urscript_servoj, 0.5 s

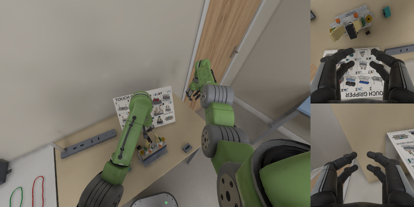R joints 21 60 27 2 146 107 35, 663 -421 201, 0 0 -100, -1 100 0, 22, tips 18 -19 146, 18 19 147, -18 19 146, -18 -19 146. L joints -35 -19 86 58 59 -157 11, 445 -17 259, 19 4 -98, -4 100 3, 39, tips 18 28 147, 18 -27 147, -18 -27 147, -18 27 146. Torso joints 819. Base. Camera 111 -19 815, 66 -14 -74, -21 -98 0
servoj([0.3647, 1.0496, 0.4686, 0.0272, 2.5462, 1.8642, 0.6067]) # right
rq_move(211) # right
set_thumb([0.018, -0.019, 0.146]) # right
set_index([0.018, 0.019, 0.147]) # right
set_middle([-0.018, 0.019, 0.146]) # right
set_ring([-0.018, -0.019, 0.146]) # right
servoj([-0.6190, -0.3367, 1.4982, 1.0119, 1.0265, -2.7471, 0.1891]) # left
rq_move(175) # left
set_thumb([0.018, 0.028, 0.147]) # left
set_index([0.018, -0.027, 0.147]) # left
set_middle([-0.018, -0.027, 0.147]) # left
set_ring([-0.018, 0.027, 0.146]) # left
set_torso([0.819])
set_base([0.000, 0.000, 0.0000])

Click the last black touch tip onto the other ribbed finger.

servoj([0.3654, 1.0486, 0.4599, 0.0320, 2.5493, 1.8583, 0.6088]) # right
servoj([-0.4475, -0.3018, 1.4114, 0.9383, 1.1025, -2.6417, -0.7331]) # left
rq_move(173) # left
set_index([0.018, -0.028, 0.147]) # left
set_middle([-0.018, -0.028, 0.147]) # left
set_ring([-0.018, 0.028, 0.147]) # left
set_torso([0.823])
set_base([0.000, 0.000, -0.0001])
